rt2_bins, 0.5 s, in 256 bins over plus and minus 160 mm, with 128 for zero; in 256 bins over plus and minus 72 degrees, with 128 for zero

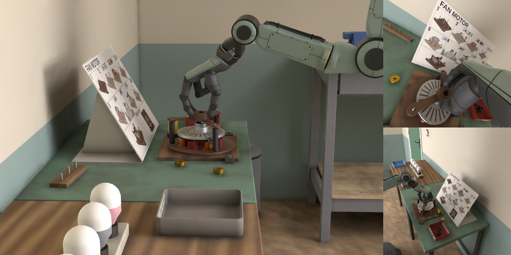R 568 -88 116, 0 0 -100, 93 -37 0, 34, tips 19 28 148, 31 82 150, 7 82 149, -14 51 68. Base. Camera 529 1663 511, 4 -97 -25, -100 -4 -1

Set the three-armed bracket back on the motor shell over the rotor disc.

0 128 128 122 128 128 128 183 126 108 133 129 138 131 128 138 132 128 129 128 128 128 128
